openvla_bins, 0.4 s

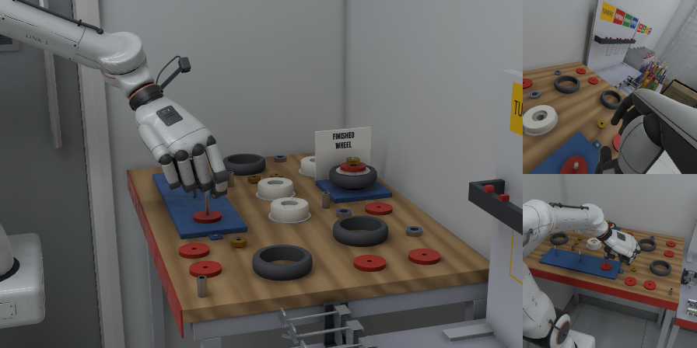R -102 35 1564, 24 87 44, 57 24 -78, 30, tips 23 30 157, 23 102 158, 9 62 104, -14 56 91, -30 56 84. Base. Camera 590, -2 -95 -30

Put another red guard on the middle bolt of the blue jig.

129 148 89 128 84 116 57 128 128 128 128 128 128 128 128 128 128 129 130 128 128 128 128 128 128
